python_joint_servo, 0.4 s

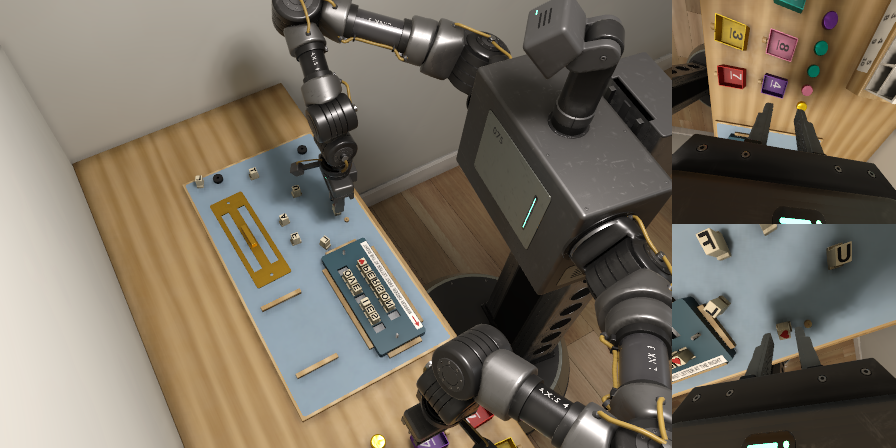R joints 107 35 -122 135 -65 -5 6, 383 -246 874, 0 0 -100, -3 -100 0, 31. L joints 128 49 -122 128 -73 18 83, 419 330 998, 0 0 -100, 99 13 0, 31. Torso joints 696. Base. Camera 655 539 2061, -18 -51 -84, -94 34 -1
right.servo_j([1.868, 0.615, -2.130, 2.359, -1.127, -0.091, 0.112])
right.gripper.move(0.031)
left.servo_j([2.230, 0.850, -2.126, 2.241, -1.283, 0.306, 1.450])
left.gripper.move(0.031)
torso.move(0.696)
base.move(0.000, 0.000, 0.000)

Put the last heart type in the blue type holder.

right.servo_j([1.819, 0.609, -2.140, 2.334, -1.119, -0.137, 0.096])
